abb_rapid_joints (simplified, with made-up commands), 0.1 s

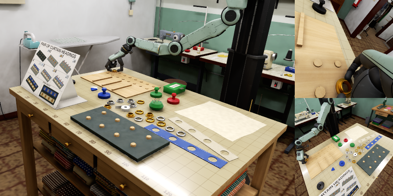R joints 53 48 48 20 -64 -35, 606 -559 7, 0 0 -100, 93 -37 0, 21, tips 23 28 129, 23 84 130, 8 53 78, -13 49 71. Torso joints 653. Base. Camera 1356 1239 595, -47 -80 -37, -87 48 7
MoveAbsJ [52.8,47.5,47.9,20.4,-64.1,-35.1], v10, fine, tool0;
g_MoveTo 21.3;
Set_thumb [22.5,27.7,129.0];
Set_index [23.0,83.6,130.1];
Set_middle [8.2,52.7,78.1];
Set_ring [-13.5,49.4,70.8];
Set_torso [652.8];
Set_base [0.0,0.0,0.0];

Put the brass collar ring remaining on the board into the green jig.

MoveAbsJ [52.8,47.3,47.6,20.5,-63.6,-35.3], v150, fine, tool0;
g_MoveTo 6.4;
Set_thumb [23.0,31.6,127.6];
Set_index [23.6,79.3,128.8];
Set_middle [8.1,53.2,76.5];
Set_ring [-13.5,50.3,68.3];
Set_torso [675.0];
Set_base [0.2,0.0,0.0];
